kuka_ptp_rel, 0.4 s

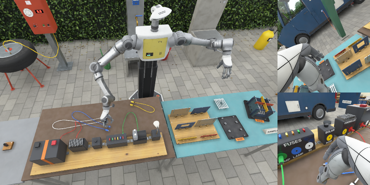R joints 8 60 -39 94 7 -38 119, 613 -479 878, 39 37 -84, 65 -76 -3, 11, tips 17 31 122, 18 70 123, 7 47 80, -11 44 71. L joints -9 72 37 134 76 -90 30, 440 510 1244, 0 0 -100, -100 0 0, 104, tips 9 10 133, 25 -112 135, 6 -113 135, -11 -113 131. Torso joints 865. Base. Camera 1230 -309 2114, -61 9 -79, 14 99 1

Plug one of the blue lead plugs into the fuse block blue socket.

R: PTP_REL {A1 -0.07, A2 3.57, A3 -5.95, A4 -12.85, A5 4.62, A6 26.52, A7 -11.55}
L: PTP_REL {A1 -0.03, A2 -0.04, A3 0.02, A4 -0.04, A5 -0.01, A6 0.01, A7 -0.06}
